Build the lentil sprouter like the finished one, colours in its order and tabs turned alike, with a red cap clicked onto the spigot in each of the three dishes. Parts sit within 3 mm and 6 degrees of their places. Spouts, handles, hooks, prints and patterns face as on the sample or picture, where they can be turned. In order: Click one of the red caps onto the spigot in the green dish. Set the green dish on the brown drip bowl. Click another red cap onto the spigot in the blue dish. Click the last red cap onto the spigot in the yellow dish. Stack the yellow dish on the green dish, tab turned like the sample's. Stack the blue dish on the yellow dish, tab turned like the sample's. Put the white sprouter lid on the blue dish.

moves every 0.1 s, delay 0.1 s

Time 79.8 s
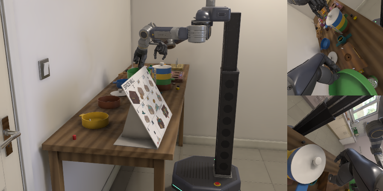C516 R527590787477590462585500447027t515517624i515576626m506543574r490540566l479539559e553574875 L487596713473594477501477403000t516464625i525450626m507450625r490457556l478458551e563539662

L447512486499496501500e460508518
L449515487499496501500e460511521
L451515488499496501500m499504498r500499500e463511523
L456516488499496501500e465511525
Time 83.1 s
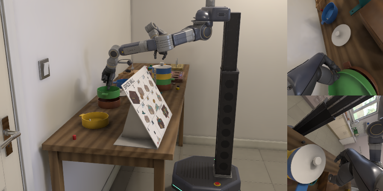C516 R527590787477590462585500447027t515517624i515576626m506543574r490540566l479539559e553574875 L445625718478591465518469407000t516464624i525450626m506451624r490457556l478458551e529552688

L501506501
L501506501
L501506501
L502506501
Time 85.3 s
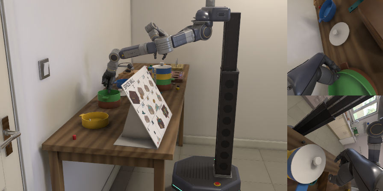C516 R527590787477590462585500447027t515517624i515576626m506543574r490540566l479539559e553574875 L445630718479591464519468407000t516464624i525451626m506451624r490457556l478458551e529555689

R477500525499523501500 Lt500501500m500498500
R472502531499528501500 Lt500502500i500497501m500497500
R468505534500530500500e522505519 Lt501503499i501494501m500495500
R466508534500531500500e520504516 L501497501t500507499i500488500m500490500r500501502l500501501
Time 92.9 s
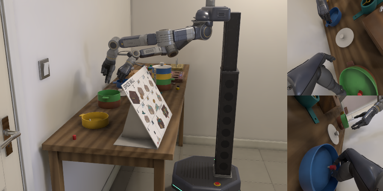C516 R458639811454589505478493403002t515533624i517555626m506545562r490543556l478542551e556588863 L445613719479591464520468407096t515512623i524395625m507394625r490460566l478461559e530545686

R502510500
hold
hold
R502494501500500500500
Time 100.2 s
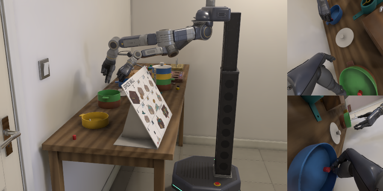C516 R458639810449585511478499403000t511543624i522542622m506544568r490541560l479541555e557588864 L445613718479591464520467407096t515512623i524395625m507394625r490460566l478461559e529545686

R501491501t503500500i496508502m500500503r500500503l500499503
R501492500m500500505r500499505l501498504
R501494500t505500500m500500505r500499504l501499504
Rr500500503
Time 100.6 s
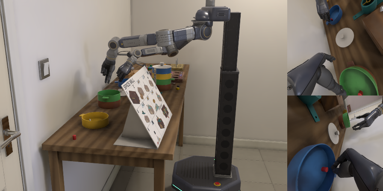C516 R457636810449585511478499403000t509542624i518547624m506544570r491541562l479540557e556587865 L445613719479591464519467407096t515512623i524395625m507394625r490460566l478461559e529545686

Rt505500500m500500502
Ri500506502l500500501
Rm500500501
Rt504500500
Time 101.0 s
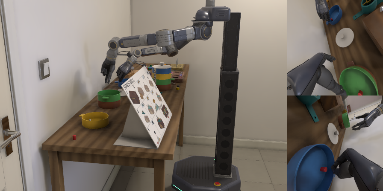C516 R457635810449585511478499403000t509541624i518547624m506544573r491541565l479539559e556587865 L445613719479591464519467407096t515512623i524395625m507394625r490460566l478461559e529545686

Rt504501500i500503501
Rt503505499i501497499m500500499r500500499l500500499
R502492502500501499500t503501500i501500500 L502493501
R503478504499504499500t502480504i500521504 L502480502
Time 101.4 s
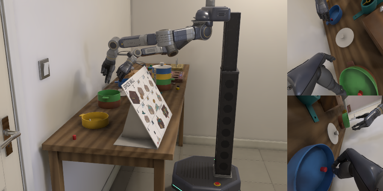C516 R457634810449586511477499403000t511542624i519551626m507544573r491541565l479539559e556587865 L445612719479591464519467407096t515512623i524395625m507394625r490460566l478461559e530545686

R507464509497510497500t499455501i498545501m500500501r499500501l500500501 L503466503500499501500
R512457519495519494500t501449498i497550497e505491520 L504454504e501476498
R516457528493526493500i498534494e509493522 L504445505501499501500e501472500
R519463534491528493500i499515496r500500501e514499519 L504442505501499501500e502472501
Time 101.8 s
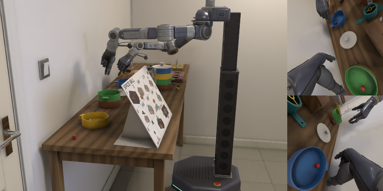C516 R461619816457589516457496410059t512497625i517598626m507544574r490540566l478539559e557584871 L446596720478591464521468408096t515512623i524395625m507394625r490460566l478461559e530538685

R520468537490529494500t501495499e517504516 L504443505501499501500e502473503
R522473539489529495500t501499500i499503499e520507514 L504443506501498502500e500482504
R523477541489529496500t502500500e522509512 L504446505e497494505
R524479543489528497500i499500500e523511510 L505452505501499501500e494501507
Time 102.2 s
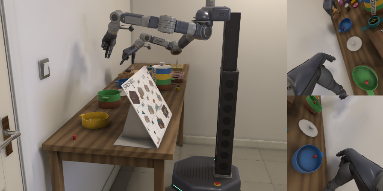C516 R470606833472594517422488438072t514487623i516606624m507544574r490540566l478539560e566586879 L447571722477591465524470407096t515512623i524395625m507394625r490460566l478461559e532527685

R525482544488528499500e525513507 L504461505501498501500e493503508
R525484545488529500500 L503471503501498501500e495500507
R526485545488529501500 L503482503500499501500e497497505
R526487544489528502500 L503492502
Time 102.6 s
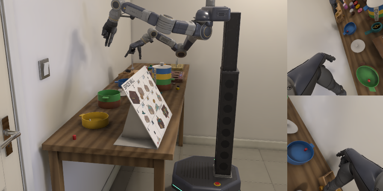C516 R481598852478597510404481480072t515487623i515606624m507544574r490540566l478539560e577592882 L448555723476591466526472407096t515512623i524395625m507394625r490460566l478461559e530527687

R526489544489528504500
R526490544490528505500
R526491542491528506500
R526491541491528507500e519513489
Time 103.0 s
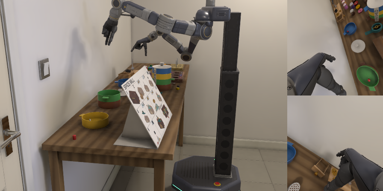C516 R493593872474596505407474525072t515487623i515606624m507544574r490540566l478539560e589599880 L448554724476591466526472408096t515512623i524395625m507394625r490460566l478461559e530526688

R525492540492528509500e517512488
R524493538494529510500e514512486
R523494535495529510500 L501499500
R522494533497528510500
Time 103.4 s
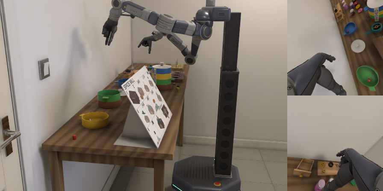C516 R503589889462592508432467565072t515487623i515606624m507544574r490540566l478539560e597605874 L448555724476591466526472408096t515512623i524395625m507394625r490460566l478461559e530526688

R520494530498527510500
R517495526499526510500
R514496521501522509500
R511497515502517507500
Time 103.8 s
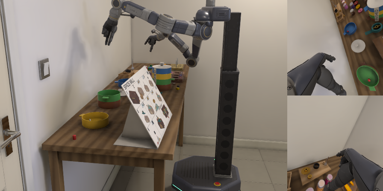C516 R511586902454586522469461587072t515487623i515606624m507544574r490540566l478539560e599609867 L448554724476591466526472408096t515512623i524395625m507394625r490460566l478461559e530526688

R507498510501512505500
R505498506501508503500
R503499504501505502500
hold
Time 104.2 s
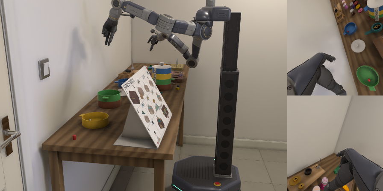C516 R514585907453582532487458590072t515487623i515606624m507544574r490540566l478539560e599610864 L448554724476591466526472408096t515512623i524395625m507394625r490460566l478461559e530526688

R501500500
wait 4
R501500500 L502500499
hold
hold
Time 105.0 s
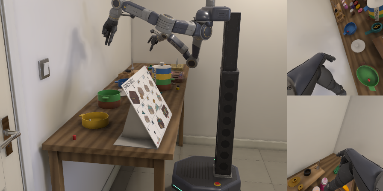C516 R513586907453582532487457590072t515487623i515606624m507544574r490540566l478539560e599610864 L448555723476591466526472408096t515512623i524395625m507394625r490460566l478461559e530526688

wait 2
Le496511503
Le492519506
Le492519507
Le492515508
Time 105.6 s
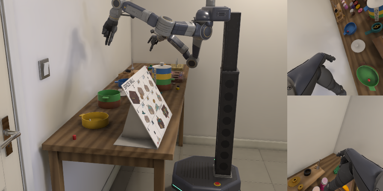C516 R514586907453582532487457590072t515487623i515606624m507544574r490540566l478539560e599610864 L448555723476591466526472408096t515512623i524395625m507394625r490460566l478461559e528533689

hold
hold
hold
hold
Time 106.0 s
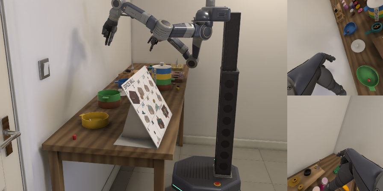C516 R513586907453582532487457590072t515487623i515606624m507544574r490540566l478539560e598610864 L448555724476591466526472408096t515512623i524395625m507394625r490460566l478461559e527535690

hold
B499504500
B498509500
B497514500
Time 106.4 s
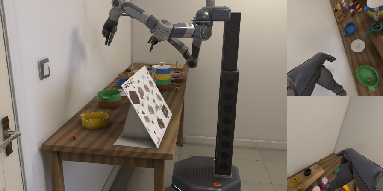C516 R514586906453582532487458590072t515487623i515606624m507544574r490540566l478539560e599610862 L448554723476591465526472408096t515512623i524395625m507394625r490460566l478461559e527534688

B495519500
B494524500
B493528500
L501500498 B492533500
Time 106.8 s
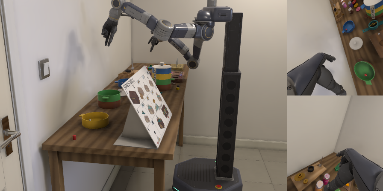C516 R514586897453582532487458590072t515487623i515606624m507544574r490540566l478539560e599610855 L449554713476591465526472408096t515512623i524395625m507394625r490460566l478461559e528534681

B491537500
R501499498 B490541500
B489545500
B488549500
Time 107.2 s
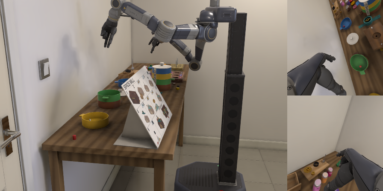C516 R515586879453582532487458590072t515487623i515606624m507544574r490540566l478539560e600610838 L450555696476591465526472408096t515512623i524395625m507394625r490460566l478461559e528534665

B488552500
B487556500
B486559500
B485561500
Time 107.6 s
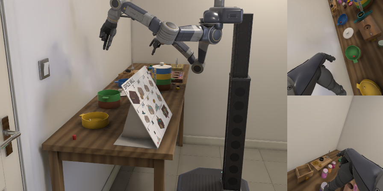C516 R516586854453582532487458590072t515487623i515606624m507544574r490540566l478539560e601610814 L451555671476591465526472408096t515512623i524395625m507394625r490460566l478461559e529534641

B485562500
B484564500
B484566500
B484568500
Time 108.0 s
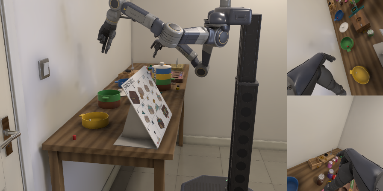C516 R518586825453582532487457590072t515487623i515606624m507544574r490540566l478539560e603610786 L453555642476591465526472408096t515512623i524395625m507394625r490460566l478461559e531534612

B483568501
B483568501
B484569500
B484569500
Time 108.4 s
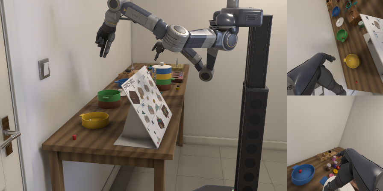C516 R519586793453582532487457590072t515487623i515606624m507544574r490540566l478539560e604610755 L454555610476591466526472408096t515512623i524395625m507394625r490460566l478461559e533534581

B483567500
B484566500
B485565500
B485563500
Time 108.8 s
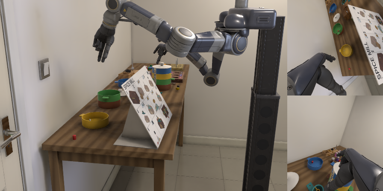C516 R521585763453582532487457590072t515487623i515606624m507544574r490540566l478539560e606610724 L456555579476591466526472408096t515512623i524395625m507394625r490460566l478461559e534534550

B485560500
B486558500
B487556500
B487553500
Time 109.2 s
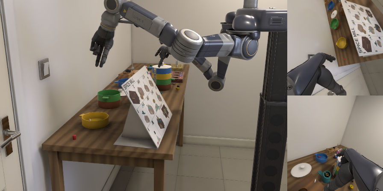C516 R522585735453582532487457590072t515487623i515606624m507544574r490540566l478539560e607610696 L457555552476591466526472408096t515512623i524395625m507394625r490460566l478461559e536534522

B488549500
B489545500
B490541500
B491537500
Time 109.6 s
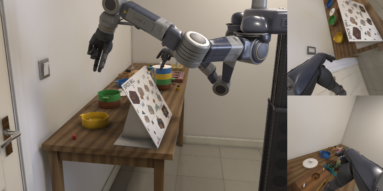C516 R523585713453582532487457589072t515487623i515606624m507544574r490540566l478539560e608610673 L458555529476591466526472408096t515512623i524395625m507394625r490460566l478461559e537534499

B492533500
B493528500
B494524500
B495519500
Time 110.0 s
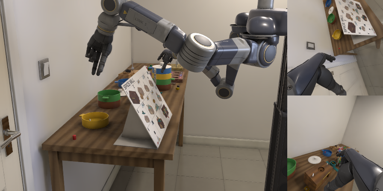C516 R524585699453582532487457590072t515487623i515606624m507544574r490540566l478539560e609610657 L459555515476591466526472408096t515512623i524395625m507394625r490460566l478461559e538534484

B497514500
B498509500
hold
B500502498
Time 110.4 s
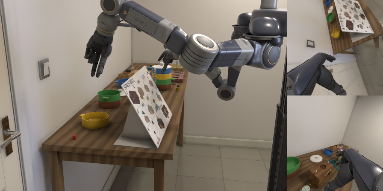C516 R525585693453582532487457590072t515487623i515606624m507544574r490540566l478539560e610610651 L460555510476591466526472408096t515512623i524395625m507394625r490460566l478461559e538534477

B499506492
B498512485
B498518478
B497523472
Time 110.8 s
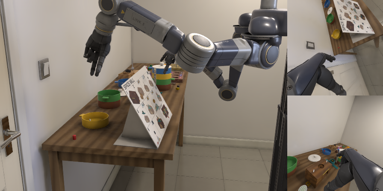C516 R529586694454582533490458590072t515487623i515606624m507544574r490540566l478539560e612610648 L458554513475591466523472407096t515512623i524395625m507394625r490460566l478461559e536534476

B496528466
B496533461
B496538455
B496542449
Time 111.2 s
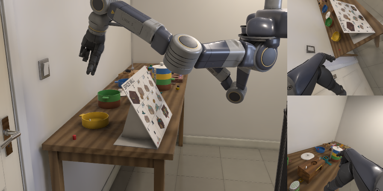C516 R542586690458582539500458591072t515487623i515606624m507544574r490540566l478539560e619610637 L452555518471591469513472405096t515512623i524395625m507394625r490460566l478461559e526534474

B496546443
B496550439
B495553435
B495556431
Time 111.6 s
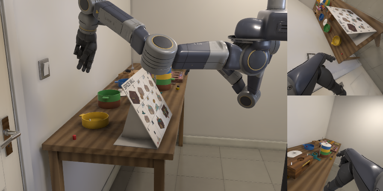C516 R563586683465582546517458589072t515487623i515606624m507544574r490540566l478539560e628610618 L443555530466591475496472404096t515512623i524395625m507394625r490460566l478461559e509534473

B495559427
B496562424
B495564422
B495566420
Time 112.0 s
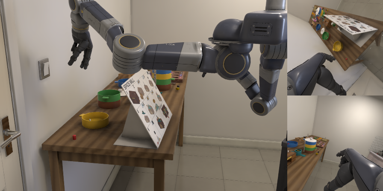C516 R587586668476582552536458583072t515487623i515606624m507544574r490540566l478539560e636610591 L435554547461591483474472408096t515512623i524395625m507394625r490460566l478461559e487534476

B495567419
B496567418
B495567417
B495568417
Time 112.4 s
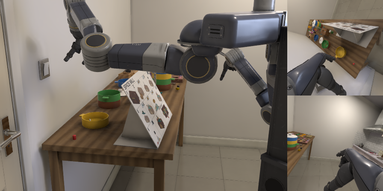C516 R608585646490582557556457571072t515487623i515606624m507544574r490540566l478539560e637610559 L431555566458591494451472417096t515512623i524395625m507394625r490460566l478461559e464534485

B495567418
B495566419
B495565421
B495563424
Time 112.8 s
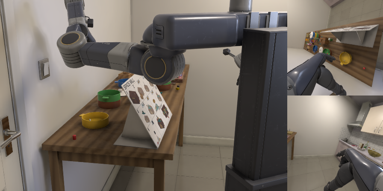C516 R624585619505582557572457555072t515487623i515606624m507544574r490540566l478539560e629610528 L432555587458591504432472432096t515512623i524395625m507394625r490460566l478461559e444534500

B496560426
B496558429
B495555433
B495551437
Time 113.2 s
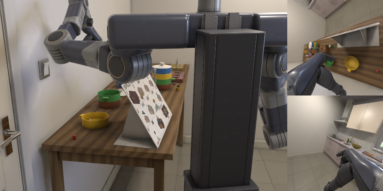C516 R632586593518582555583457537072t515487623i515606624m507544574r490540566l478539560e616610502 L437555605460591514419472449096t515512623i524395625m507394625r490460566l478461559e429534518

B496547442
B496544447
B496539452
B496534457
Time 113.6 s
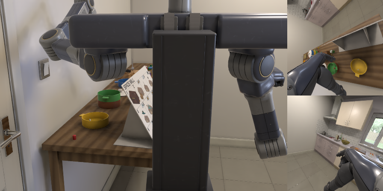C516 R633585571527582551588457522072t515487623i515606624m507544574r490540566l478539560e601610484 L444555617463591520411472464096t515512623i524395625m507394625r490460566l478461559e420534534

B496530463
B497525470
B498520476
B498514482
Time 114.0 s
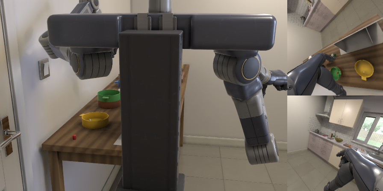C516 R633585558532582547590457512072t515487623i515606624m507544574r490540566l478539560e591610474 L449555624466591524408472474096t515512623i524395625m507394625r490460566l478461559e416534544

B498509489
B499504495
hold
hold
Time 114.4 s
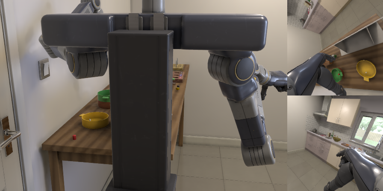C516 R632585555534582546590457510072t515487623i515606624m507544574r490540566l478539560e587610471 L451555626466591525407472477096t515512623i524395625m507394625r490460566l478461559e415534548

hold
hold
hold
Le503504502
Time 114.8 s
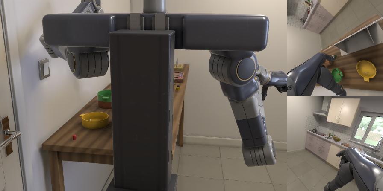C516 R633586555534582546590457510072t515487623i515606624m507544574r490540566l478539560e587610471 L452555626466591525407472477096t515512623i524395625m507394625r490460566l478461559e416534548

Le507512505
Le512518508
Le514518510
Le517518509
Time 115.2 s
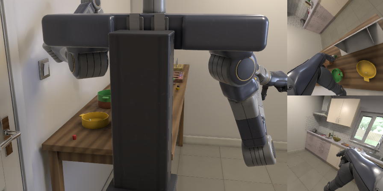C516 R632586555534582546590457510072t515487623i515606624m507544574r490540566l478539560e587610471 L451555625467591525407472477096t515512623i524395625m507394625r490460566l478461559e418539550

Le518516509
Le517515507
Le518513507
Le515508506
